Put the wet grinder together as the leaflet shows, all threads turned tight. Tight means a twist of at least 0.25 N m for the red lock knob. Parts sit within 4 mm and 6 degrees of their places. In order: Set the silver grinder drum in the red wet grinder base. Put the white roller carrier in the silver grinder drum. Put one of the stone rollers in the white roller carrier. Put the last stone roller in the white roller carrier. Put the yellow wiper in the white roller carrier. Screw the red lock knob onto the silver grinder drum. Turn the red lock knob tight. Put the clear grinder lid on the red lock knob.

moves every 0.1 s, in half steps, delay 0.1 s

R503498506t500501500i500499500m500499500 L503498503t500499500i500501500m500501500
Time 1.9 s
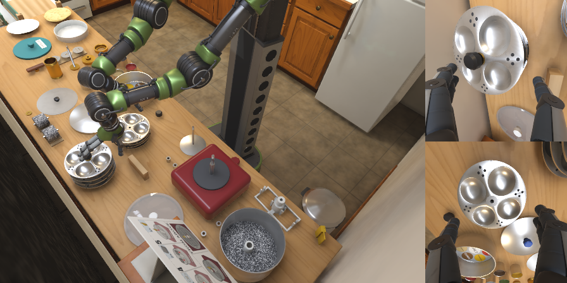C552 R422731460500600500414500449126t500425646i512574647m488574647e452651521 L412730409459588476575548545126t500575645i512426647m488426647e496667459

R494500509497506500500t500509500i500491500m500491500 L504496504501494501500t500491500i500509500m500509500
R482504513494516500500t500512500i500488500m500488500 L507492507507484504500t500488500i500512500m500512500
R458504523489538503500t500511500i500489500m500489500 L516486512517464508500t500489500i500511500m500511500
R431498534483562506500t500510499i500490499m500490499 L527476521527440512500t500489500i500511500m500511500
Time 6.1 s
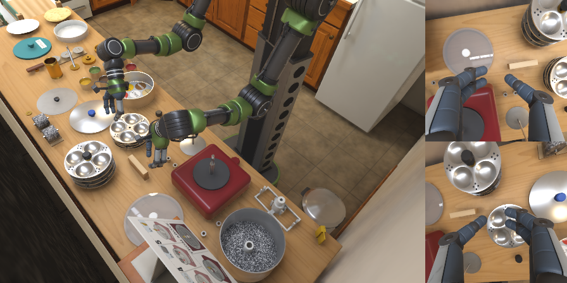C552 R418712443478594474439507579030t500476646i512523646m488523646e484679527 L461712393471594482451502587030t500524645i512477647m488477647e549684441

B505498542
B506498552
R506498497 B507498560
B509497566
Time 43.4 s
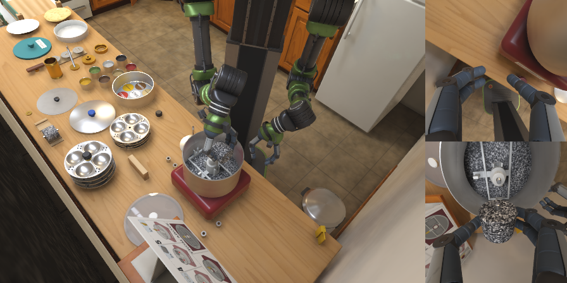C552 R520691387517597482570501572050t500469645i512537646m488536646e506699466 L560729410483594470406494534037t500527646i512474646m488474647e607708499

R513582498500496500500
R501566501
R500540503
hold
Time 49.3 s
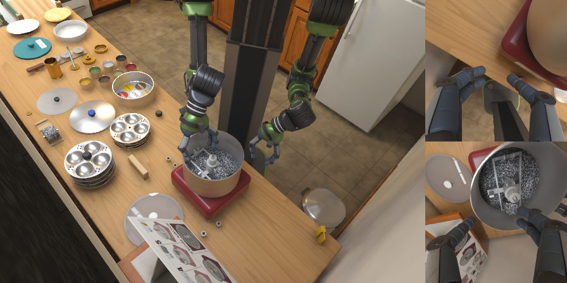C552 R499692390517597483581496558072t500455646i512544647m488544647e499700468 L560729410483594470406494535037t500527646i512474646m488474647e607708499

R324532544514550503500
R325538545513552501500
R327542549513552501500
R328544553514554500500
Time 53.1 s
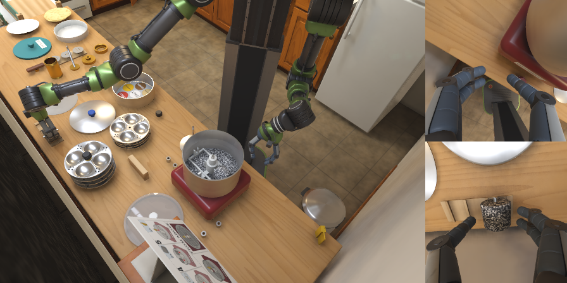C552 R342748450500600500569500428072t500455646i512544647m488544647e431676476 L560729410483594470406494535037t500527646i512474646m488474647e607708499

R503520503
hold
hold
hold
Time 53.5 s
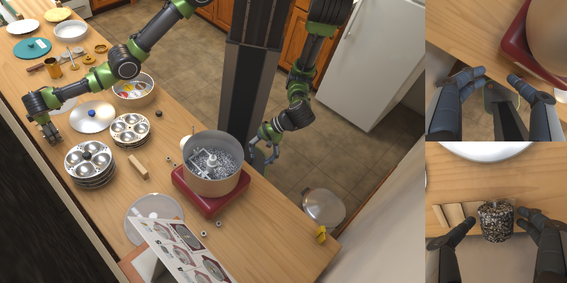C552 R342753450500600500569500428072t500455646i512544647m488544647e430675475 L560729410483594470406494535037t500527646i512474646m488474647e607708499

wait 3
R506498500
hold
hold
R503496500
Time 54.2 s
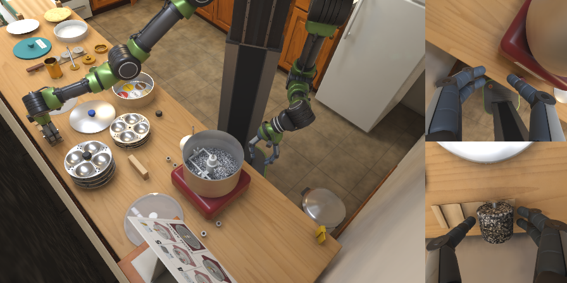C552 R343753450500600500569500428072t500455646i512544647m488544647e430675475 L560729410483594470406494535037t500527646i512474646m488474647e607708499

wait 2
Rt500505500i500495500m500495500
hold
Rt500505500i500495500m500495500
Rt500505500i500495500m500495500
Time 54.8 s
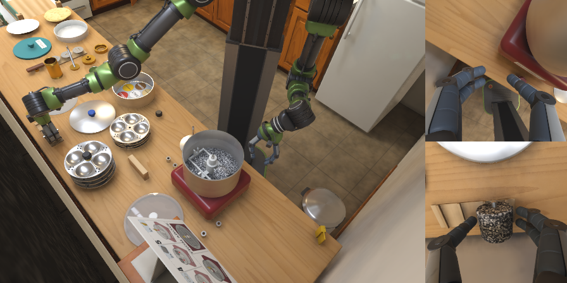C552 R343753450500600500569500428065t500458646i512541647m488541647e430675475 L560729410483594470406494535037t500527646i512474646m488474647e607708499

Rt500505500i500495500m500495500
Rt500505500i500495500m500495500
Rt500505500i500495500m500495500
Rt500500499i500495500m500500499
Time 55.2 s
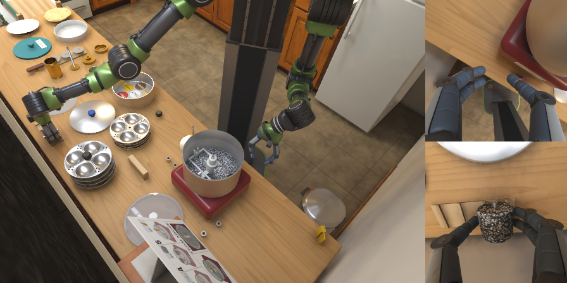C552 R343753450500600500569500428056t500463646i512536647m488536647e430675475 L560729410483594470406494535037t500527646i512474646m488474647e607708499

Rt500513497i500491498m500490498
Rt500527492i500481496m500480496
Rt500537486i500473492m500472492
Rt500535487i500473492
R503488503t500535487i500471492m500471492
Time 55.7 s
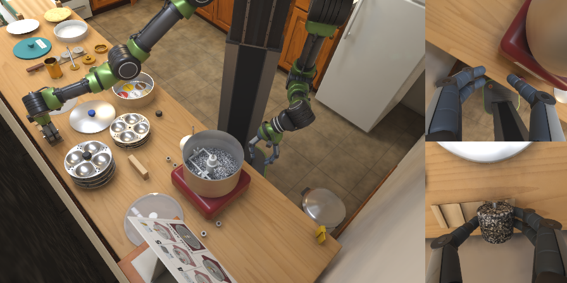C552 R343753450500600500569500428051t500466645i512534647m488534646e430675475 L560729410483594470406494535037t500527646i512474646m488474647e607708499

R503478503
R504452507
R506422514
R510394518
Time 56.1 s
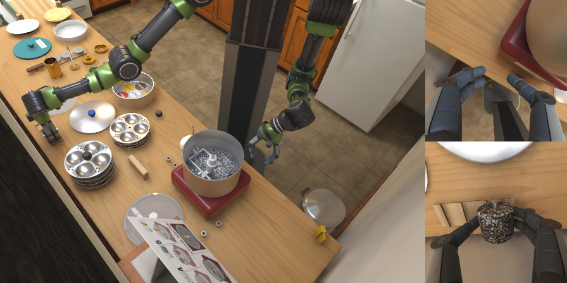C552 R343751450500600500569500428051t500466644i512534647m488534646e431677476 L560729410483594470406494535037t500527646i512474646m488474647e607708499

R513376521501500501500
R533378515
R559392502
R597418489500498500500
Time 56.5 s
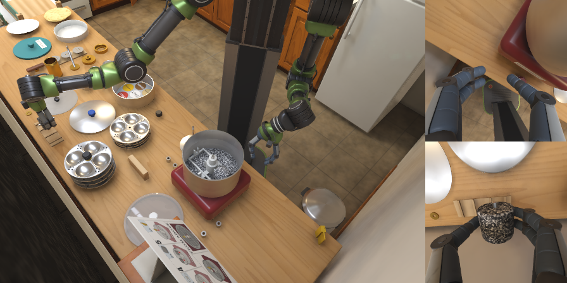C552 R344734453499600500569501428051t500466644i512534647m488534646e435682478 L560729410483594470406494534037t500527646i512474646m488474647e607708499

R631444477500494500500
R657466474501490499500
R671480471501486499500
R676488471500482497500
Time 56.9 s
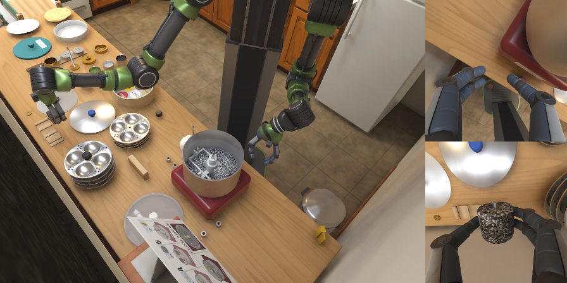C552 R361724450499600500571501430051t500466644i512534647m488534646e447691480 L560729410484594470406494534037t500527646i512474646m488474647e607708499

R678494472500478497500
R678496472500474497500
R676500471501472499500
R676502468501466499500
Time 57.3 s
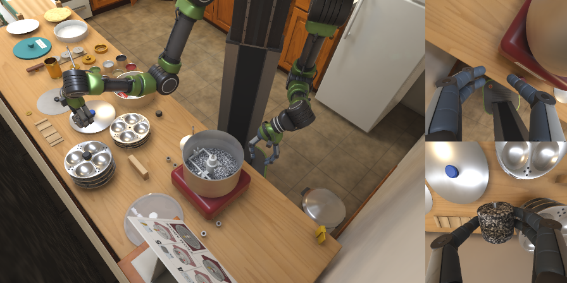C552 R389722445499600500578501438051t500466644i512534647m488534646e465701484 L560729410483594470406494534037t500527646i512474646m488474647e607708499

R676508465501462499500
R675510463500456497500
R673514462500450497500
R672514461500446497500
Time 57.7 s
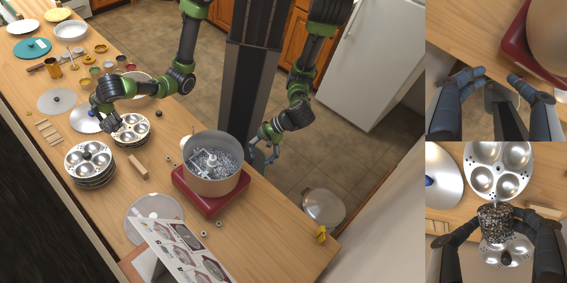C552 R416724439499600501589501454051t500466644i512534647m488534646e481707491 L560729410483594470406494534037t500527646i512474646m488474647e607708499

R672516461500442497500
R673516462501438499500
R673516462499434499500
R668514465499432499500
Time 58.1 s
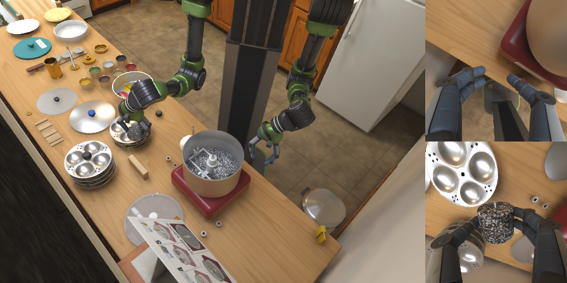C552 R442726433499600501598501483051t500466644i512534647m488534646e491709500 L560729410483594470406494534037t500527646i512474646m488474647e607708499

R658514469499434499500
R634510474499444499500
R602508482499458499500
R566506489499472499500
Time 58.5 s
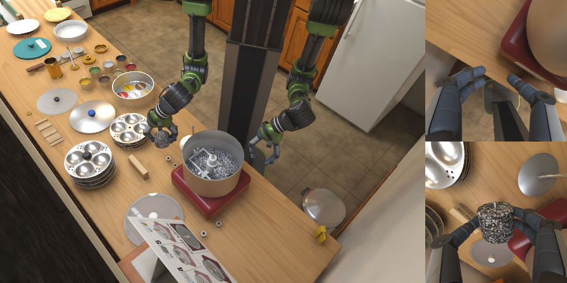C552 R467728428499600500598501518051t500466644i512534647m488534646e495709508 L560729410483594470406494534037t500527646i512474646m488474647e607708499

R537502494
hold
hold
hold
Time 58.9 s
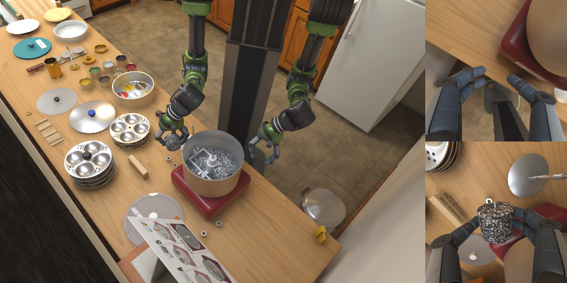C552 R475729426499600500596501529051t500466644i512534647m488534646e495709510 L560729410483594470406494535037t500527646i512474646m488474647e607708499

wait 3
R500498503
R499500501
hold
R500498503
Rt500534489i500471491
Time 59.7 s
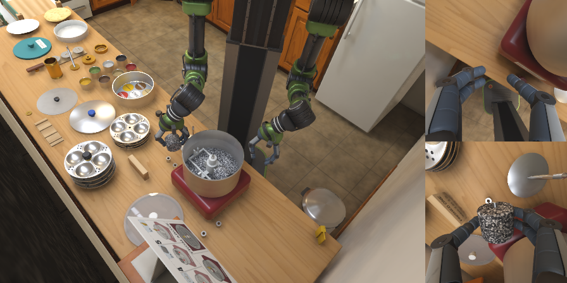C552 R475730426499600500596501529051t500466644i512534647m488534646e495709510 L560729410483594470406494535037t500527646i512474646m488474647e607708499

R500496503
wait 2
R500494503 L500496503
R500484503e500488497 L500486503e500488500
R501468501e500470497 L500470503e500470500
R501448501e500454497 L500452503e500454500
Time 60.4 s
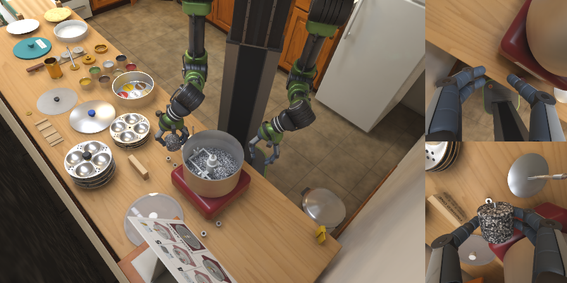C552 R475729426499600500596501529051t500466645i512534646m488534646e495709510 L560729410483594470406494534037t500527646i512474646m488474647e607707499

R501434501e500446494 L501436501e499446496
R500428503e500444492 L501430501e499444496
R500432503e500444494 L501432501e499444496
R500436503e500444494 L500438503e499444499
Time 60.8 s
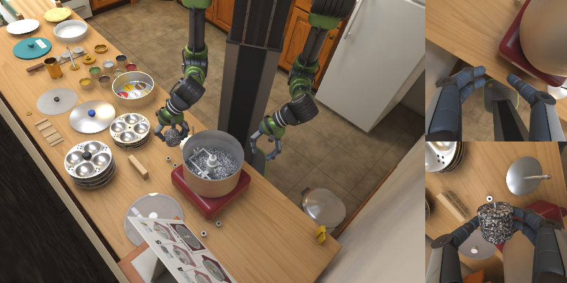C552 R475720426499600500596501529051t500466645i512534646m488534646e495701509 L560720410483594470406494535037t500527646i512474646m488474647e607700498

R501440501e500444497 L500442503e500444500
R501442501e500444497 L500444503e500444500
R501442501e500444497 L501444501e500444500
R500442503e500444497 L501444501e500444500
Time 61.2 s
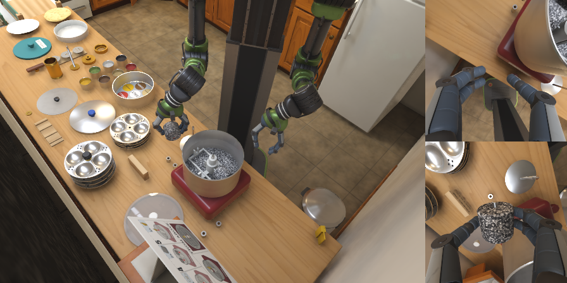C552 R475711426499600500596501529051t500466645i512534646m488534646e495692509 L560711410483594470406494535037t500527646i512474646m488474647e606691498

R500442503e500444497 L501444501e500444500
R500444503e500444500 L500446503e501444501
R501452501e500444503 L500456503e501442504
R501468501e500456506 L500470503e500456506
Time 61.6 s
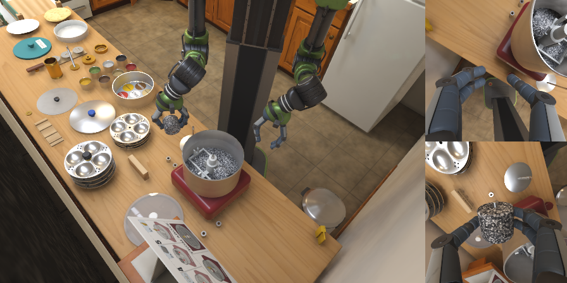C552 R475702426499600500596501529051t500466645i512534646m488534646e495684509 L560702410483594470406494534037t500527646i512474646m488474647e606682498

hold
hold
hold
hold
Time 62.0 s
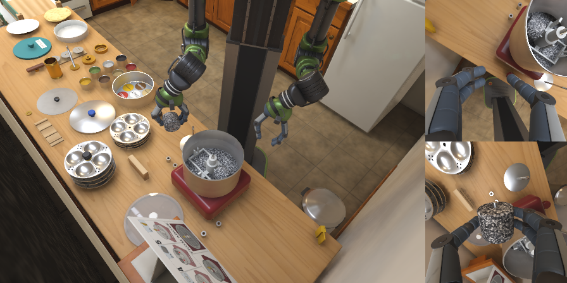C552 R475699426499600500596501529051t500466645i512534646m488534646e495678510 L560699410483594470406494535037t500527646i512474646m488474647e607677499

R511486494500494500500
R527474484500488500500
R556454465499474499500
R583440446499460499500
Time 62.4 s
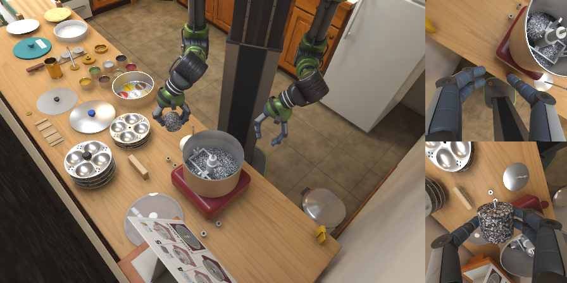C552 R477697424499600500594501533051t500466645i512534646m488534646e495678509 L560698410483594470406494534037t500527646i512474646m488474647e607677499

R609440428499448499500
R623452419499444499500
R616484426500448497500
R594518443500456497500
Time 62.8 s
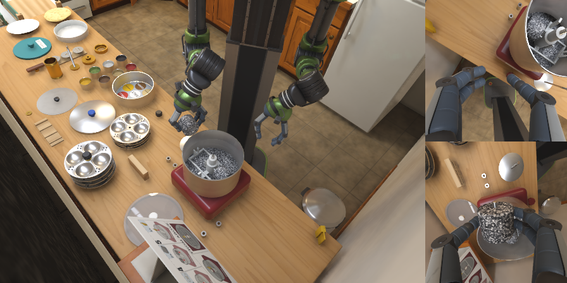C552 R494689413500600499582501557051t500466645i512534646m488534646e496678498 L560699410483594470406494534037t500527646i512474646m488474647e607677499

R557556467
R528578485499484499500
R508582497
R503568503
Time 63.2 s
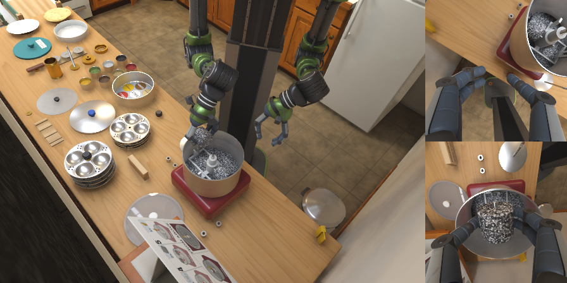C552 R503697407500600500573500569051t500466645i512534646m488534646e498677495 L560698410483594470406494535037t500527646i512474646m488474647e607677499

R500544503
hold
hold
hold
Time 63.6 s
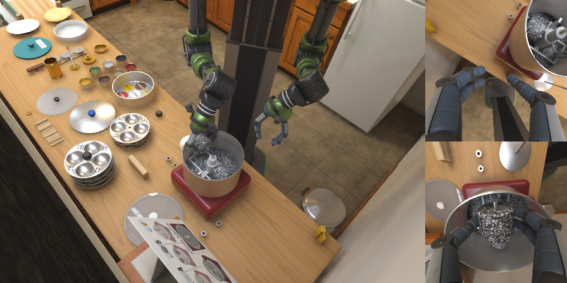C552 R503705407501600500572500569051t500466645i512534646m488534646e497678498 L560698410483594470406494535037t500527646i512474646m488474647e607677499

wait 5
R500496503
hold
hold
R500508503
R500518503
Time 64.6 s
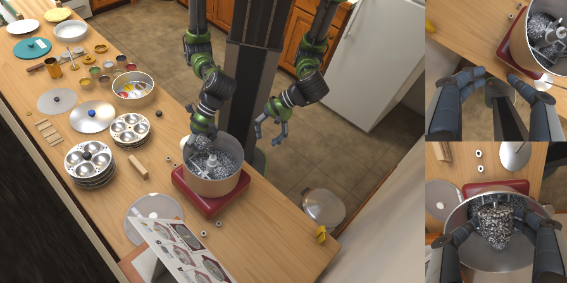C552 R503705407501600499572500569051t500466645i512534646m488534646e497678499 L560698410483594470406494535037t500527646i512474646m488474647e607677499

R499530501
R500536500
R500538500
R500538503
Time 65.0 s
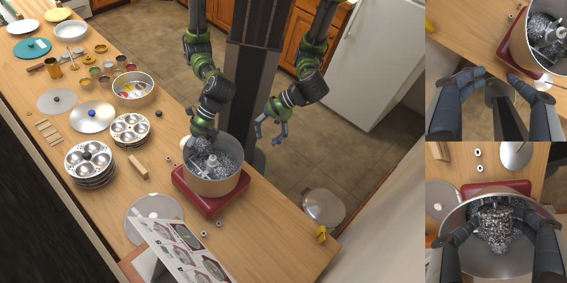C552 R503709407501600499572500569051t500466645i512534646m488534646e497678500 L560698410483594470406494535037t500527646i512474646m488474647e607677499

R500538503
R500538503
R500538503
R500536503
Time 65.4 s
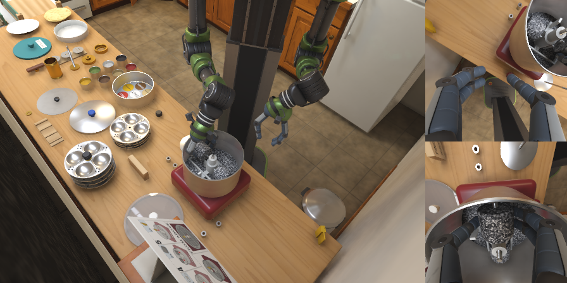C552 R503716406501600499572500569051t500466645i512534646m488534646e496678501 L560698410483594470406494535037t500527646i512474646m488474647e607677499

R500534503t500533489i500470490m500470491
R500530503
R500518503500500500500
R500508503
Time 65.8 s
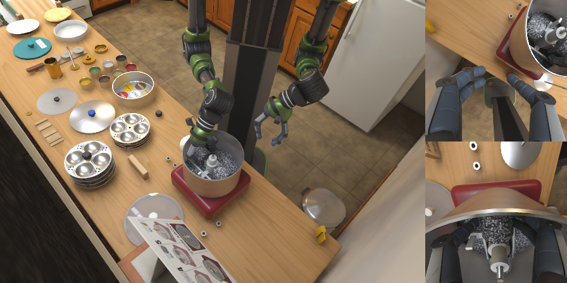C552 R503722407501600499572500569051t500466645i512534646m488534646e496678502 L560698410483594470406494535037t500527646i512474646m488474647e607677499

hold
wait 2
R501498501t500518496i500485496m500485497
Rt500500501i500499500m500499500
Rt500499500i500501500m500501500
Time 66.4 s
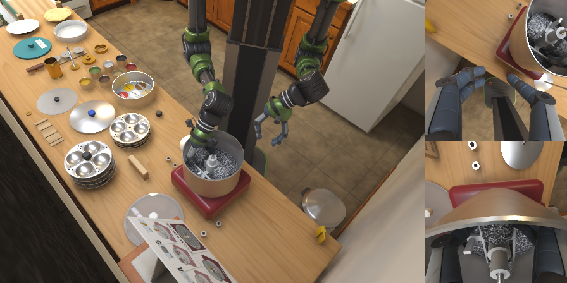C552 R503724407501600500572500569051t500466645i512534646m488534646e496678503 L560698410483594470406494535037t500527646i512474646m488474647e607677499

Rt500498500i500502500m500503500
R500500503t500497499i500504500m500504500
Rt500495500i500506500m500505500
hold
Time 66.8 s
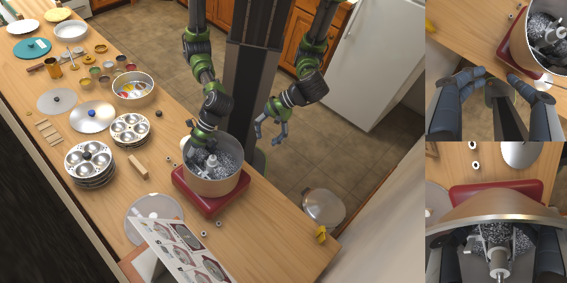C552 R503723406501600500572500569057t500463645i512537646m488537646e496678502 L560698410483594470406494535037t500527646i512474646m488474647e607677499

Ri500503500
hold
hold
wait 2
R500484503 L507510493496508496500t500498500i500501500m500502500
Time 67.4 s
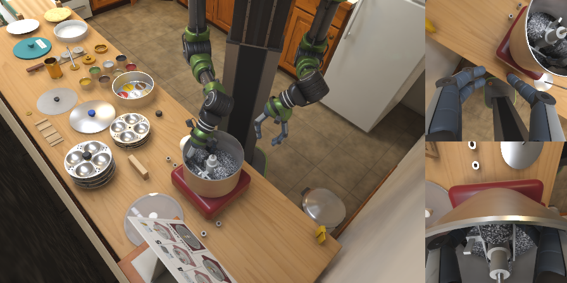C552 R503724407501600500572500569065t500458645i512541646m488541646e496678502 L560698410483594470406494535037t500527646i512474646m488474647e607677499

R499464501 L517524483493518490500t500491497i500506498m500507498
R500428500 L535550461487538479500t500497499i500502500m500503499
R500396500 L551574441481558468500t500490497i500508498m500508498
R501372501 L570594423475576459500t500503501i500499501m500498501
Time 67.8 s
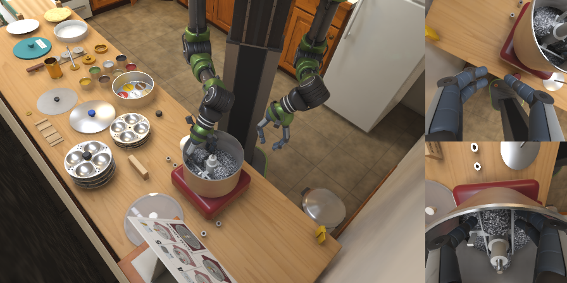C552 R503717407501600499572500569065t500458645i512541646m488541646e496678502 L563703406486594468411502546027t500522644i512477646m488478646e606677497

R497364503500502500500 L581604411471590455500t500504502
R482376507499508499500 L589604405471598452500
R459402513499516499500 L591596404471606450500
R420442522499528499500 L592582405475612445500
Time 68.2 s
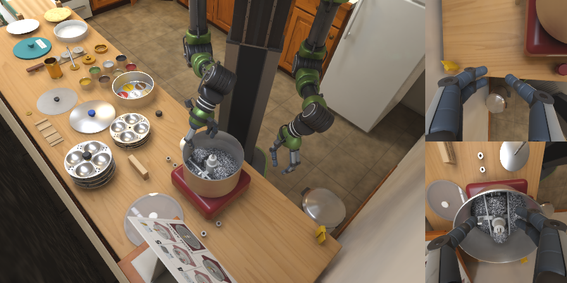C552 R502697407501600499574500568065t500458645i512541646m488541646e497677496 L576720391491591459445530578031t500525646i512477646m488477646e603678487

R383482531501540499500 L592566408481618442500
R358520537503550500500 L592546411491622441500
R348552536504554501500 L592532414499624441500
R352580535506554503500 L589518414505626441500
